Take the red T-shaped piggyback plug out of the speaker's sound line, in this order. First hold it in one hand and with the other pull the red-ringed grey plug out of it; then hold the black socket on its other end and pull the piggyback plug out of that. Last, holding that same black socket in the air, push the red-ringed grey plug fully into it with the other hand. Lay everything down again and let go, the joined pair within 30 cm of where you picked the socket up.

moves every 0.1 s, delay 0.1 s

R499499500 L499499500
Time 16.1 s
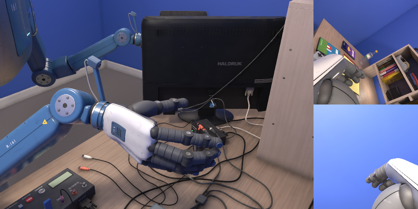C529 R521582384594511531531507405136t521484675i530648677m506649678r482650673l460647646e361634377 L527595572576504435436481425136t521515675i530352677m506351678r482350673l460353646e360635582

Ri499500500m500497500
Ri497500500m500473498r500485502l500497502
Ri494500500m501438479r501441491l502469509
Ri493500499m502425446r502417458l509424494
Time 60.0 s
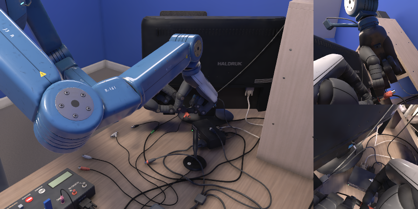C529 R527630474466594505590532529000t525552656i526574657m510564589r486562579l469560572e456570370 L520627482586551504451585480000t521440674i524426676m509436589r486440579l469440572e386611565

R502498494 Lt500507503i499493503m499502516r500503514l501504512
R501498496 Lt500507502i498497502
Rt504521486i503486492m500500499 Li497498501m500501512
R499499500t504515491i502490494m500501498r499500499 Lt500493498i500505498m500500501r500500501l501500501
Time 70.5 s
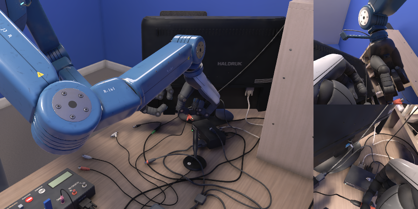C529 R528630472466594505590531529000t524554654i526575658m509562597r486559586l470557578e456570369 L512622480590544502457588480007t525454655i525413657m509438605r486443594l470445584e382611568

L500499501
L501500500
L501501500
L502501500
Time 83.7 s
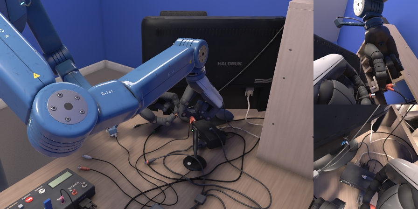C529 R530631470466594505591531529000t525554654i527577657m509564590r486560580l469559573e455569368 L516633477590544500457587478000t525445653i526422656m509436589r485439580l469441572e385612563

R501498530498500497500 L475513503492500501500
R505501530498500497500 L476515502490501501500
R510504528499499497500 L478516502489501501500
R516509523499499497500e512500526 L481516502490501502500
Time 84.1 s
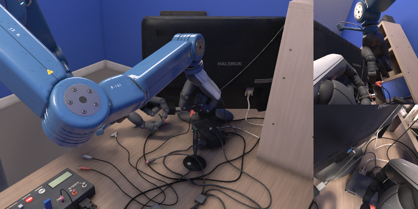C529 R532632481469595503591529529000t525554654i527577657m509564590r486560580l469559573e459571379 L506640477589545493455583467000t525445653i526422656m509436589r485439580l469441572e378613564

R519514517499500497500e512499525 L485512502491500502500
R520518512 L489508502494500501500
R517520509500500498500 L492505501496500500500
R512522505500500498500 L496502501
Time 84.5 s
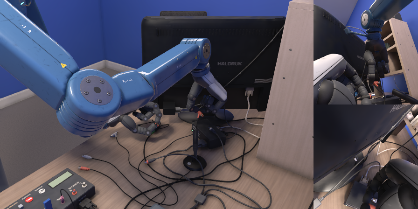C529 R541639487471596501592528529000t525554654i527577657m509564590r486560580l469559573e463571388 L502644478588545488454579459000t525445653i526422656m509436589r485439580l469441572e374613565

R507521502
R503518501
R501515500
R500511499
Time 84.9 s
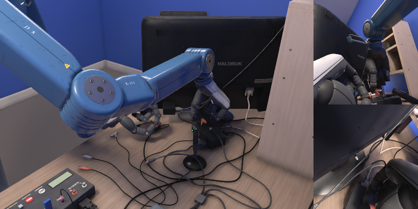C529 R543648488471596501592527529000t525554654i527577657m509564590r486560580l469559573e462573391 L501644478588545488454579459000t525445653i526422656m509436589r485439580l469441572e374613565

R499508500
R499505500500500498500
R499503500500500499500t502514493i503485491m500500499
Rt501505498i501495498m500500499
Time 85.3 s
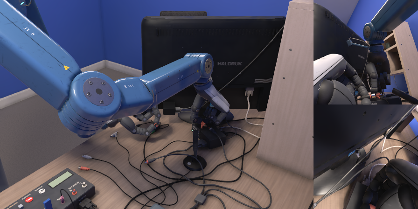C529 R543650488473596501592526529000t525554654i527576656m509564589r486560580l469559573e461574392 L501644478588545488454579459000t525445653i526422656m509436589r485439580l469441572e374613565

R499500500t500499500i499501500m500500501
Ri499501500m500500501
Rt500500499i499501500
Rt500499500i500501500
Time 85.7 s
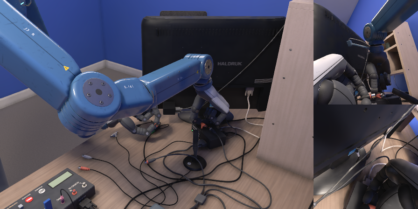C529 R543651488472596501592526529000t525553654i526578657m509564590r486560580l469559573e461574392 L501644478588545488454579459000t525445653i526422656m509436589r485439580l469441572e374613565

Rt500497500i500503500
Rt500493500i499508500m500500503r500499502l500499502
Rt500492500i499509500m500498509r500499505l501496504
Rt500495500m500497511r500496507l501497507
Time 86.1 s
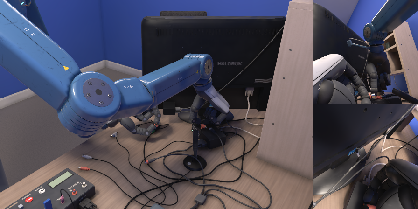C529 R543651488473596501592526529007t525546654i526586657m509563594r486559582l469557575e461574392 L501644478588545488454579459000t525445653i526422656m509436589r485439580l469441572e374613565

Rm500499510r500498509l501499504
Rl501500503
Rm500501503r500501505l500500502
Rm500500502r500500503l500500502
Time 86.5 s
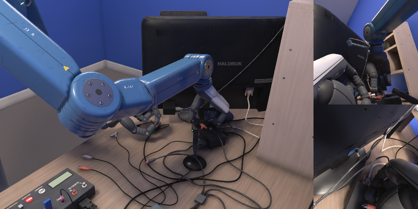C529 R543651488472596501592526529010t524544654i525588657m509562604r486557591l470556580e461574392 L501644478588545488454579459000t525445653i526422656m509436589r485439580l469441572e374613565

Rl500500502
Rr500500501l501500502
Rl501500503
hold
hold
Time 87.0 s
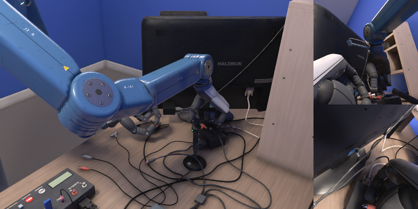C529 R543651488472596501592526529009t524544654i525588657m509561605r486557593l470556584e461574392 L501644478588545488454579459000t525445653i526422656m509436589r485439580l469441572e374613565

R499496500
R499492500
R498486500500499500500
R497480499501498500500
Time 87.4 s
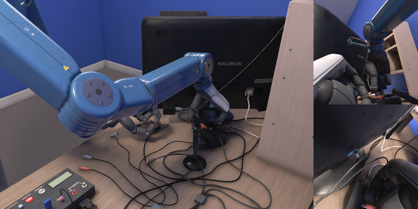C529 R543648488473596501592526529009t524544654i525588657m509561605r486557593l470556584e462574391 L501644478588545488454579459000t525445653i526422656m509436589r485439580l469441572e374613565

R496472495502495499500
R493467492503492499500
R490466488504489499500e501487475
R487468485505487500500
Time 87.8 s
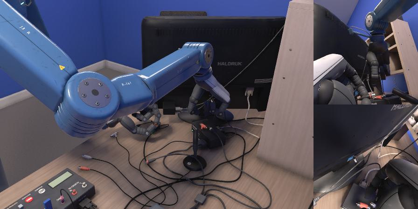C529 R541636485475597502589522540009t524544654i525588657m509561605r486557593l470556584e461570382 L501644478588545488454579459000t525445653i526422656m509436589r485439580l469441572e374613565

R485474481506485500500 Lt503483492i504519488
R483482480507483499500
R482490478507483499500
R481494477507483500500
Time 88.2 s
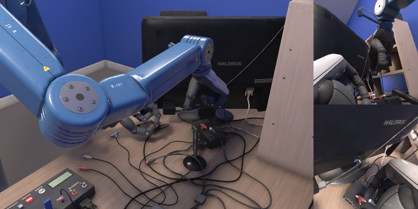C529 R535628476477597504578516561009t524544654i525588657m509561605r486557593l470556584e457567368 L501644478588545488454579459000t525445653i527422656m509436589r485439580l469441572e374613565

R480497476508483500500
R480498476508483500500
R480498476507483500500
R481499477507483499500
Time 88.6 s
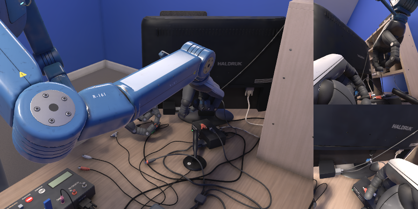C529 R527627466477597508560507580009t524544654i525588657m509561605r486557593l470556584e450565356 L501644477588545488454579459000t525445653i527422656m509436589r485439580l469441572e374613565

R481501478507483499500
R479504479507483500500
R478508480507483500500
R476514481507483500500
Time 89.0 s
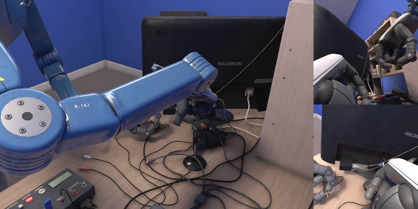C529 R519628457478597512539498592009t524544654i525588657m509561605r486557593l470556584e444565348 L501644478588545488454579459000t525445653i527422656m509436589r485439580l469441572e374613565

R475520483507483499500
R474522485507483499500
R474523485507483500500
R475523485507483500500e493508501
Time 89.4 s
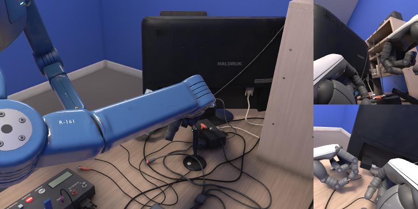C529 R509637451477596516515487598009t524544654i525588657m509561605r486557593l470556584e437568345 L501644478588545488454579459000t525445653i527422656m509436589r485439580l469441572e374613565

R478521487506485499500
R481518489505487499500
R485512492503491500500
R490507495501494501500
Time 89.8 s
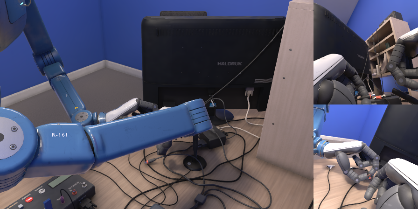C529 R501644446476595519496479598009t524544654i525588657m509561605r486557593l470556584e434571345 L501644478588545488454579459000t525445653i527422656m509436589r485439580l469441572e374614565

R495503498500497501500
R498501500
hold
hold
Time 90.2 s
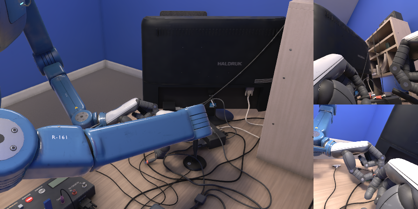C529 R500645445475595519494479598009t524544654i525588657m509561605r486557593l470556584e434571345 L501644478588545488454579459000t525445653i527422656m509436589r485439580l469441572e374613565

R498501501499500498500
R496503501498500496500
R493507500496501492500
R492510500495501489500
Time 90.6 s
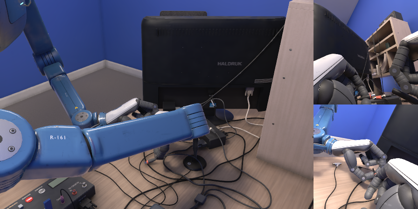C529 R499647445480597516493483598009t524544654i525588657m509561605r486557593l470556584e432571343 L501644478588545488454579459000t525445653i527422656m509436589r485439580l469441572e374614565

R490513500494501486500
R489515500494501486500
R490515500495501487500
R493513501496501490500
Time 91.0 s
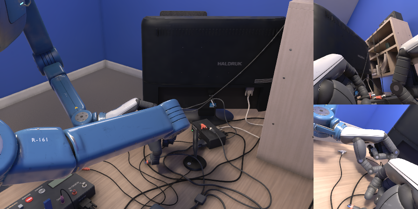C529 R497654444499600508492492599009t524544654i525588657m509561605r486557593l470556584e427570338 L501644478588545488454579459000t525445653i527422656m509436589r485439580l469441572e374613565

R495512501498501494500
R497512501499500497500
R498511500
R499508501500500499500
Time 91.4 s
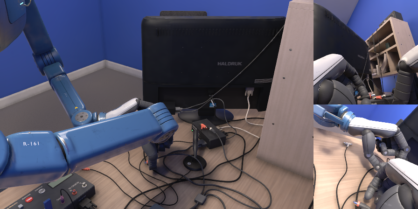C529 R496659444504600506492495600009t524544654i525588657m509561605r486557593l470556584e425571338 L501644478588545488454579459000t525445653i527422656m509436589r485439580l469441572e374614565

R499505500
R499503501
hold
hold
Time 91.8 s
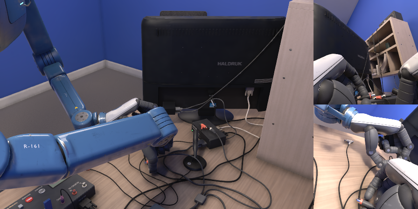C529 R496661444505600506492495600009t524544654i525588657m509561605r486557593l470556584e424572339 L501644478588545488454579459000t525445653i527422656m509436589r485439580l469441572e374614565

hold
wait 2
Rt500503500i500496499
Rt500505500i500494499
Ri500495500
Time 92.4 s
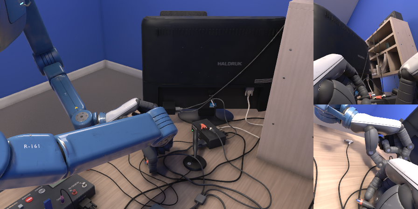C529 R496661444505600506492495600007t525546654i525586657m509561605r486557593l470556584e424572339 L501644478588545488454579459000t525445653i527422656m509436589r485439580l469441572e374614565

Rt500503500i500495500
Rt500502500i501495500
Rt500503500i501495500
Rt500503500i501495500
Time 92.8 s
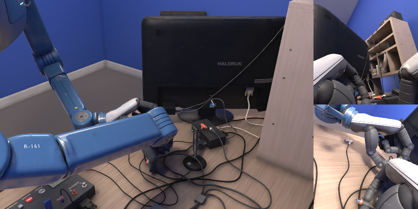C529 R496661444505600506492495600000t525550654i526580657m509561605r486557593l470556584e424572339 L501644478588545488454579459000t525445653i527422656m509436589r485439580l469441572e374613565

Rt500503498i500497498
Rt502510495i502490494m500500496r500500497l500500497
Rt502517491i503484489m500499495r500500496l501500496
Rt503519490i504483489m500500495r500500496l501501496
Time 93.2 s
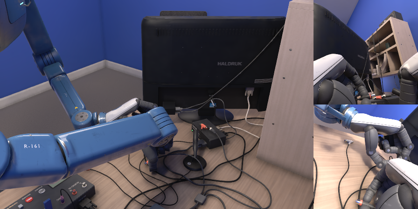C529 R496661444505600506492495600000t524552654i527578656m509562603r486557592l470556583e424572339 L501644478588545488454579459000t525445653i527422656m509436589r485439580l469441572e374614565

Rt503520491i503482490m500500495r500500496l501501496
Rt503519491m500500495r500500496
Rm500500496r500501496l500501497
Rm500500496r499501496l500501497
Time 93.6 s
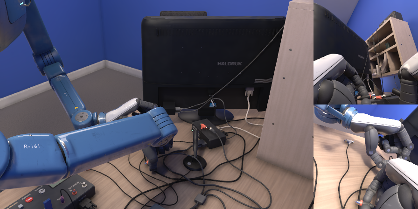C529 R496661444505600506492495600000t524553654i527577656m509561596r486557586l470557578e424572339 L501644478588545488454579459000t525445653i527422656m509436589r485439580l469441572e374613565

Rm500500496r499501496l500501497
R499498501
Rt504519490m500501497r500501497l500501497
R499498501
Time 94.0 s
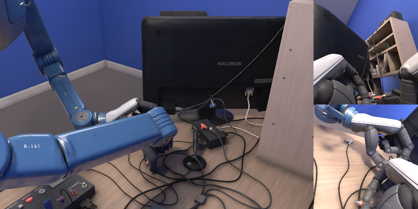C529 R496661444505600506492495600000t524553654i527577656m509561592r486558582l469558574e424572339 L501644478588545488454579459000t525445653i527422656m509436589r485439580l469441572e374613565

R499496501m500502498r500502498
R499493501
R500490501500502500500
R501488502500504501500r499502499 Lt505483492i504519489
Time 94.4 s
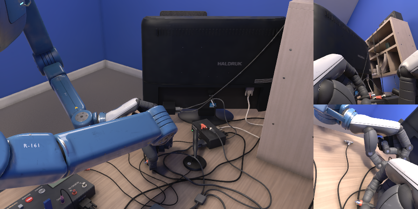C529 R496660444505600506492495600000t524553654i527577656m509564589r486560580l469559572e424571338 L501644478588545488454579459000t525445653i527422656m509436589r485439580l469441572e374613565

R503487503501507502500
R504486504502511503500
R506487505502515504500
R507487506503518505500
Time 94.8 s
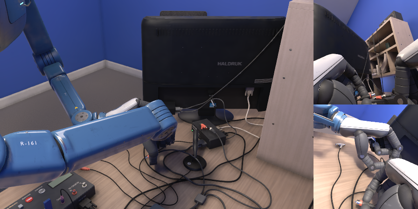C529 R497655445502600507506493600000t524553654i527577656m509564589r485561579l469559572e423570337 L501644478588545488454579459000t526445654i526422656m510436589r485439580l469441572e374613565

R507488506503518505500
R507489506503518505500e498498498
R507489506502518504500e498499498
R507489506502518504500
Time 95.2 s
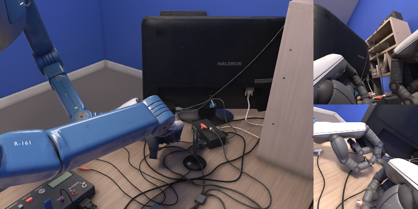C529 R501650448496599511532491594000t524553654i527577656m509564589r485561579l469559572e422570336 L501644478588545488454579459000t526445654i526422656m510436589r485439580l469441572e374613565

R505491507503518504500
R505492509503518504500
R503494510502518504500
R503495511502518504500
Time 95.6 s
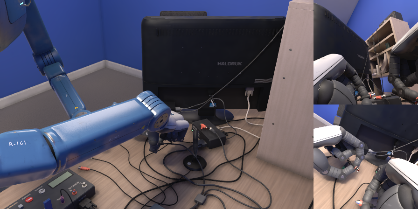C529 R503647451492598517557490582000t524553654i527577656m509564589r485561579l469559572e419573336 L501644478588545488454579459000t526445654i526422656m510436589r485439580l469441572e374613565

R503495511502518505500
R503495511502518505500
R503496511502518504500
R502497512502518504500
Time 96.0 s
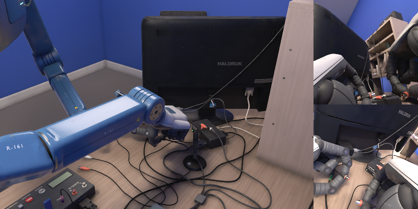C529 R505645455489597523577493564000t524553654i527577656m509564589r485561579l469559572e415579341 L501644478588545488454579459000t526445654i526422656m510436589r485439580l469441572e374613565

R502496511502517504500
R501496511501514503500
R498497512500511502500t505519490
R497498511500507501500
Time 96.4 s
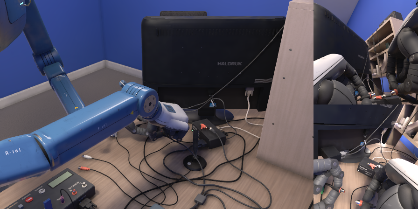C529 R506643460490595528590497544000t524553654i527577656m509564589r485561579l469559572e411586347 L501644478588545488454579459000t526445654i526422656m510436589r485439580l469441572e374613565

R495500510500503501500
R496499508
R497499506
R498499503
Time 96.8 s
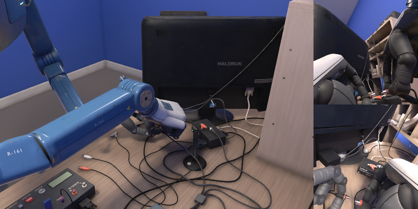C529 R505643463490595529592498540000t525553654i528577656m509564589r485561579l469559572e411589350 L501644478588545488454579459000t526445654i526422656m510436589r485439580l469441572e374613565

hold
Lt503483491
hold
hold
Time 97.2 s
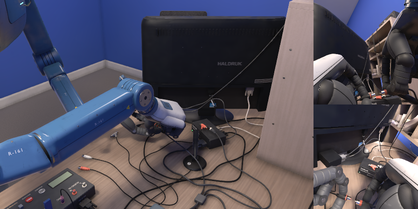C529 R505644464490595529592498540000t525553654i528577656m509564589r485561579l469559572e410589350 L501644478588545488454579459000t525445654i526422656m510436589r485439580l469441572e374613565

R499498501499501499500
R499498502
R498498503498500499500
R499498503496500498500
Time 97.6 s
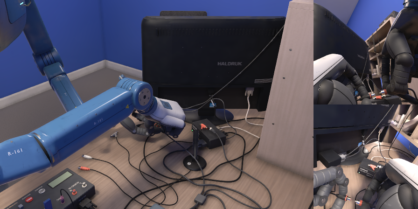C529 R505643464491595528592497539000t525553654i528577656m509564589r485561579l469559572e410590350 L501644478588545488454579459000t525445653i526422656m510436589r485439580l469441572e374613565

R499498503495500498500
R498498504495500498500
R498498504495500498500
R498498504496500498500
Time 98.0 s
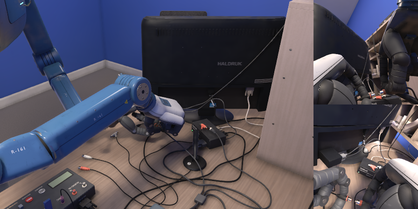C529 R505643465493597522592497539000t525553654i528577656m509564589r485561579l469559572e411591353 L501644478588545488454579459000t525445653i526422656m510436589r485439580l469441572e374614565

R498498503497500498500
hold
R498499502
hold
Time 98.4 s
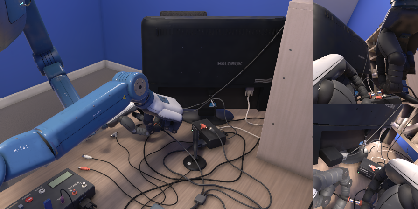C529 R504643465496598519592497539000t525553654i528577656m509564589r485561579l469559572e411592354 L501644478588545488454579459000t525445653i526422656m510436589r485439580l469441572e374613565

hold
hold
hold
Rt505520490i502483490
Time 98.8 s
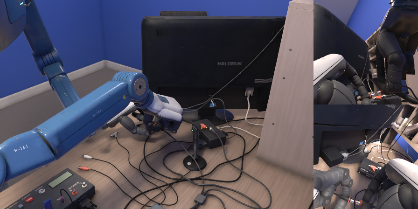C529 R504643466495598519592497540000t525553654i528577656m509564589r485561579l469559572e411592354 L501644478588545488454579459000t525445653i526422656m510436589r485439580l469441572e374614565

hold
hold
hold
R498499501500501500500
